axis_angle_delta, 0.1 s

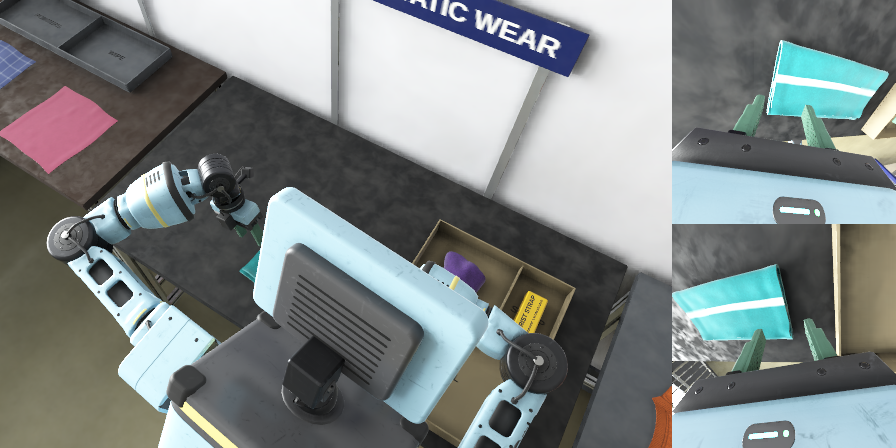R 394 108 97, -1 27 -96, 4 -96 -27, 55. L 388 397 99, 2 -27 -96, 4 -96 27, 53. Base. Camera 2 -144 1184, 42 31 -85, 60 -80 0

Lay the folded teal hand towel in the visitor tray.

right position: 0.1 0.3 -0.6
left position: 0.1 -0.2 -0.6
base: 0.0 0.0 0.0
